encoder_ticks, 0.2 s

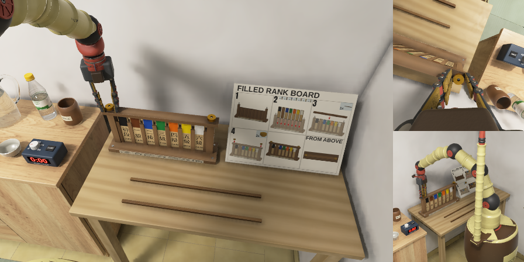R joints -9 26 31 68 0 55 168, 695 102 989, -1 0 -100, -35 93 0, 36. Torso joints 253. Base. Camera 21 -310 1605, 69 10 -72, 15 -99 0
1950,2349,2395,2827,2050,2671,3957,36,253,0,0,2048

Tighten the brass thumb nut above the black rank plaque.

1950,2349,2395,2828,2049,2671,3934,44,253,0,0,2048
